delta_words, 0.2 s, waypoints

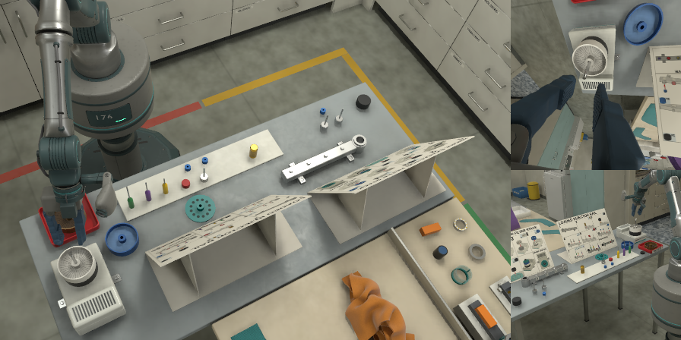R -323 1217 491, 4 91 -42, 99 2 13, 34. Base. Camera 1444, 8 86 50, 100 -9 0

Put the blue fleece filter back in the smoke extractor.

R right 20 down 17 away 43 ccw 8 tipleft 2 B500500500
